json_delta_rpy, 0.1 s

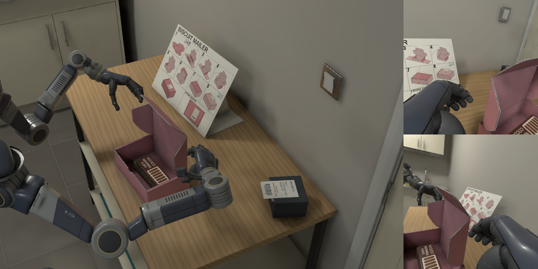R 590 -204 1034, -22 63 -74, 58 70 42, 72, tips 15 3 125, 21 90 126, 4 90 125, -13 91 122, -27 92 108. L 544 201 1018, 4 -72 -70, -98 11 -17, 72, tips 15 -3 125, 21 -90 126, 4 -90 125, -13 -91 121, -27 -90 109. Base. Camera 151 -1196 2092, 33 68 -65, 90 -44 0

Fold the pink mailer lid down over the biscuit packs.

{"right": {"position": {"x": -0.4, "y": 0.0, "z": 0.3}}, "left": {"position": {"x": -0.5, "y": 0.1, "z": 0.3}}, "base": {"forward": 9.0, "left": -0.4, "turn_left": 0.0}}
